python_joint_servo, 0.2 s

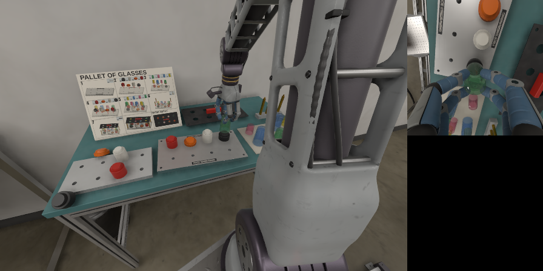R joints 26 13 113 -1 53 -23, 710 -207 125, 0 -1 -100, 100 -6 0, 18, tips 19 -17 145, 18 17 146, -18 17 146, -18 -17 145. Torso joints 369. Base. Camera 300 146 467, 66 -39 -64, -51 -86 0
arm.servo_j([0.461, 0.229, 1.980, -0.009, 0.928, -0.393])
arm.gripper.move(0.018)
arm.move_thumb(0.019, -0.017, 0.145)
arm.move_index(0.018, 0.017, 0.146)
arm.move_middle(-0.018, 0.017, 0.146)
arm.move_ring(-0.018, -0.017, 0.145)
torso.move(0.369)
base.move(0.000, 0.000, 0.000)

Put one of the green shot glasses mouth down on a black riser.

arm.servo_j([0.463, 0.234, 1.986, -0.004, 0.918, -0.398])
arm.gripper.move(0.002)
arm.move_thumb(0.018, -0.002, 0.139)
arm.move_index(0.018, -0.004, 0.137)
arm.move_middle(-0.018, -0.003, 0.137)
arm.move_ring(-0.018, 0.003, 0.136)
